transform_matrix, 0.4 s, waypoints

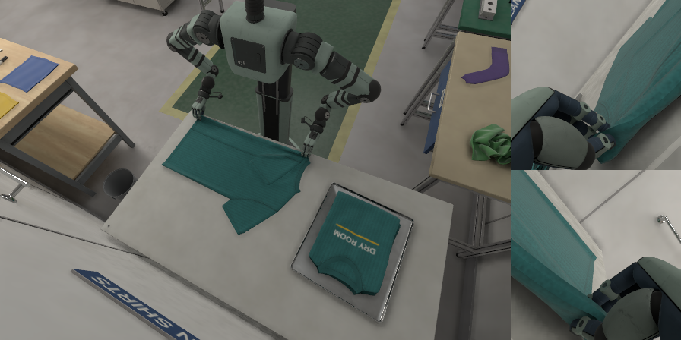R 225 -309 827, 47 0 -88, 88 0 47, 0, tips 13 24 104, 18 37 104, 3 37 105, -11 38 102. L 207 307 827, 46 0 -89, -89 0 -46, 0, tips 16 -38 102, 19 -49 106, 3 -46 105, -10 -41 102. Base. Camera 836 429 1859, -38 -26 -89, -44 90 -8
right matrix: -0.002 0.881 0.474 0.225 1.000 0.003 -0.001 -0.309 -0.003 0.474 -0.881 0.827; gripper: 0.000; thumb: 0.013 0.024 0.104; index: 0.018 0.037 0.104; middle: 0.003 0.037 0.105; ring: -0.011 0.038 0.102
left matrix: 0.002 -0.886 0.463 0.207 -1.000 -0.002 -0.001 0.307 0.002 -0.463 -0.886 0.827; gripper: 0.000; thumb: 0.016 -0.038 0.102; index: 0.019 -0.049 0.106; middle: 0.003 -0.046 0.105; ring: -0.010 -0.041 0.102
base: 0.000 0.000 0.000

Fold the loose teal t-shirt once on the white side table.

right matrix: -0.002 0.881 0.473 0.225 1.000 0.003 -0.002 -0.310 -0.003 0.473 -0.881 0.827; thumb: 0.018 0.059 0.086; index: 0.014 0.017 0.092; middle: 0.004 0.028 0.098
left matrix: 0.002 -0.886 0.463 0.209 -1.000 -0.003 -0.001 0.307 0.002 -0.463 -0.886 0.827; thumb: 0.018 -0.067 0.083; index: 0.016 -0.026 0.094; middle: 0.004 -0.035 0.099; ring: -0.010 -0.042 0.102
